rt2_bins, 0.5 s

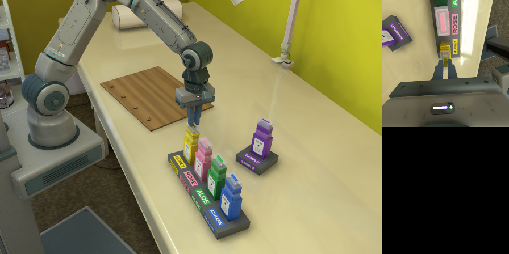R 356 -359 186, 1 0 -100, -94 34 -1, 10. Base. Camera -377 -1025 886, 59 55 -59, 70 -71 4

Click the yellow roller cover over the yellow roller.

0 128 129 112 128 128 128 231 128 128 128
